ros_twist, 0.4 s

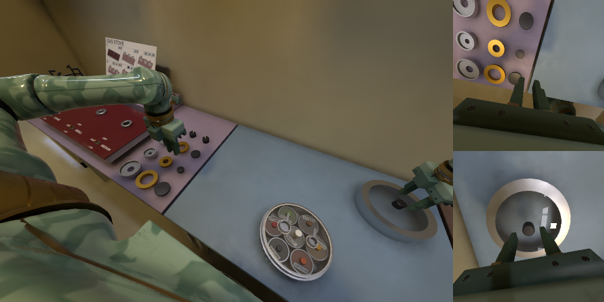R 602 -348 94, -1 0 -100, -97 -26 1, 46. L 343 367 181, -1 0 -100, 2 -100 0, 18. Base. Camera 129 40 550, 59 34 -73, 50 -87 0

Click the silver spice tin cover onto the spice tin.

right_twist: {linear: {x: 0.000, y: 0.000, z: 0.000}, angular: {x: 0.00, y: 0.00, z: 0.00}}
right_gripper: {position: 0.046}
left_twist: {linear: {x: -0.004, y: 0.083, z: 0.000}, angular: {x: -0.01, y: 0.00, z: 0.00}}
left_gripper: {position: 0.018}
cmd_vel: {linear: {x: 0.000, y: 0.000}, angular: {z: 0.000}}
